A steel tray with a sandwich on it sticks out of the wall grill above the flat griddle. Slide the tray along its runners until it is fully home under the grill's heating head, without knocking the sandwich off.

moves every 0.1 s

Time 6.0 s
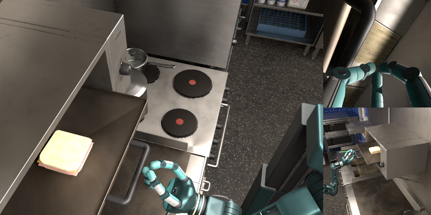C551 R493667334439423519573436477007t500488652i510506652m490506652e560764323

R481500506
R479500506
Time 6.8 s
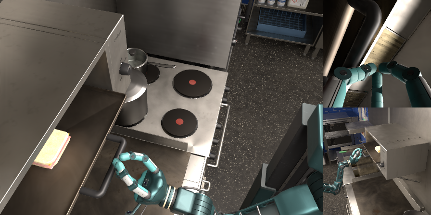C551 R475667339439423519573436477006t500489652i510506652m490506652e554759328

R473501508t500496502
R473501508
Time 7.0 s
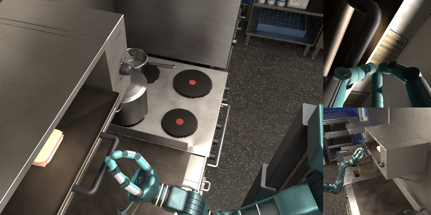C551 R471667341439423519573436477007t500489652i510506652m490506652e552757330

R474501508t500496501
R478501507t500496501
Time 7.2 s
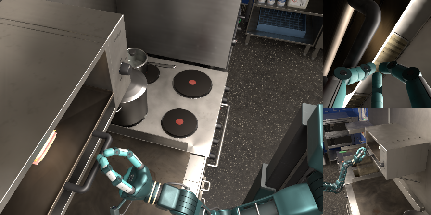C551 R466667342439423519573436477007t500489653i510506652m490506652e550755331

R482501506
R486502505
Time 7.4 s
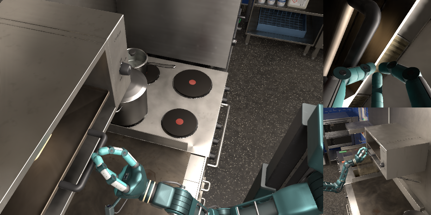C551 R462667343439423519574436477007t500488652i510506652m490506652e549754331

R488502504
R490502504
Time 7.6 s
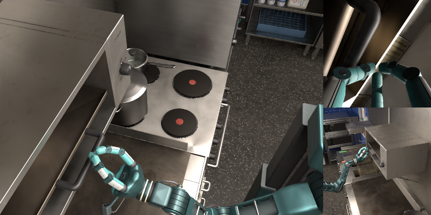C551 R460667344439423519574436477007t500488652i510506652m490506652e548753332

R491501503
R491501503
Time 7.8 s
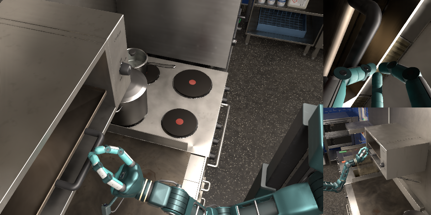C551 R460667344439423519573436478006t500490652i510506652m490506652e548753332

R489501504500500500500t500494502
R488501504
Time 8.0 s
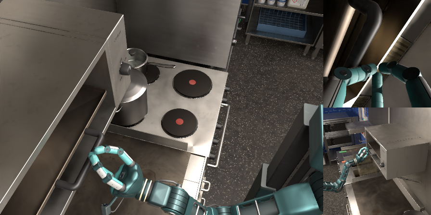C551 R460667344438424519573435478005t500491651i510506652m490506652e548752332

R487501504
R486501504t500491503
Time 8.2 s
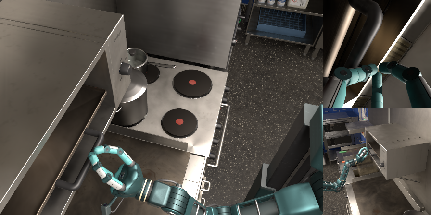C551 R460667344438424519573435478005t500492650i510506652m490506652e547752332

R485501505t500490504
Rt500489505
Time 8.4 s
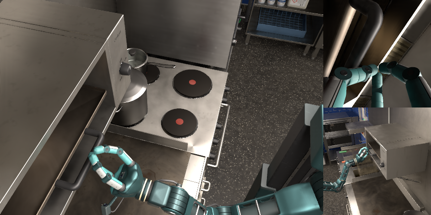C551 R459667344437424519572435478004t500492650i510506652m490506652e547752332

Rt500487505
Rt500487505
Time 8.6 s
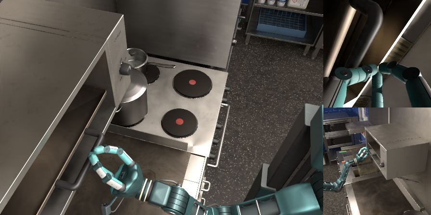C551 R459667344437424519572434478005t500492651i510506652m490506652e547752332

Rt500486505
R487501504t500482505i503502500m497502500
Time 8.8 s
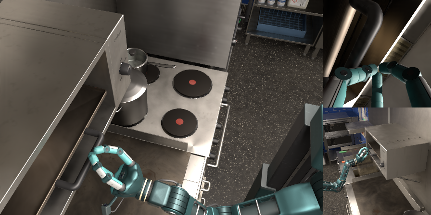C551 R460667344437424519572434478005t500491651i510506652m489506652e547752332

R493501502t500474505i508504500m492504500
R500502500t500467503i512507500m488507500
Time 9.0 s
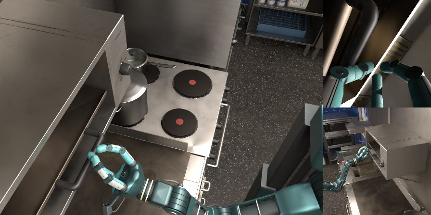C551 R461666344438424519573435478019t500481653i515509652m485509652e547752332

R511506497t500464500i515508500m485508500
R522510493t500464498i516509501m484509501
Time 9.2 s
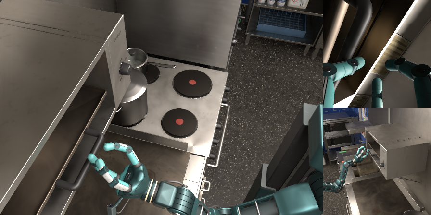C551 R465667343438424519573435478046t500461653i524514652m476514652e549754331

R534511489t500470496i516509500m484509500
R543510486t500476496i516509500m484509500
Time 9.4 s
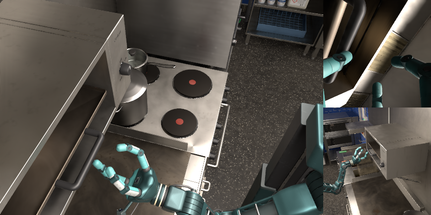C551 R472670341438424519573435478075t500440650i534519652m466519652e552758330

R548509485t500495500i512507500m488507500
R547510486t500510502
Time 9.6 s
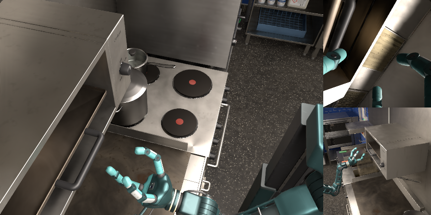C551 R482672337438424519573435478089t500437650i541524653m459524653e557763328

R539510488t500514503
R528509491t500510502
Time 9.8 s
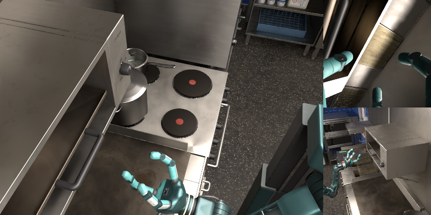C551 R488673335438424519573436478085t500445652i543525653m457525653e562767326

R519508494
R513506496t500502500
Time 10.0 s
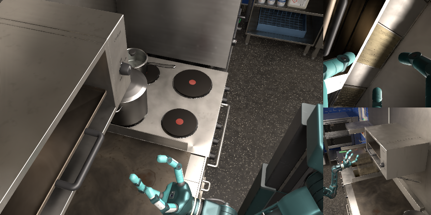C551 R493675334438424519573436478083t500450653i543525653m457525653e565769325

R507503498
hold
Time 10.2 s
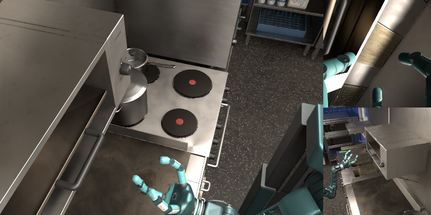C551 R494676333439423519573436478083t500450653i543525653m457525653e567770325

hold
hold
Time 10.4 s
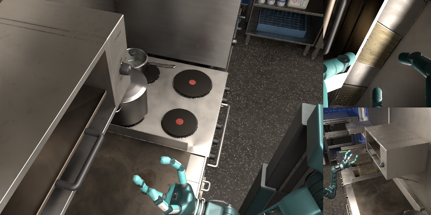C551 R494676333439423519573436478083t500450652i543525653m457525653e567770325

hold
hold
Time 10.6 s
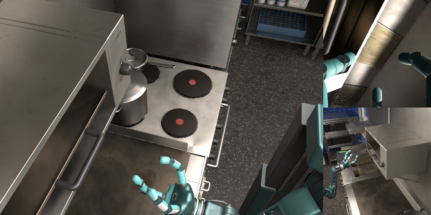C551 R494676333439423519573436478083t500450652i543525653m457525653e567770325

hold
hold
